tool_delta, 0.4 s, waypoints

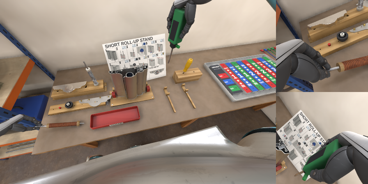R 145 195 398, 0 100 0, -52 0 85, 36, tips 15 20 124, 23 71 125, 7 71 125. L -524 539 139, 40 91 0, 25 -11 -96, 0, tips 15 -39 125, 24 -52 126, 6 -55 127. Base. Camera 622, 0 84 55, 100 0 0

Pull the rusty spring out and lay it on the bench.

R500500499500500499486t503531491i499484495m499484494 L485496516501505503500t502492498i498502499m500507496 B500500500
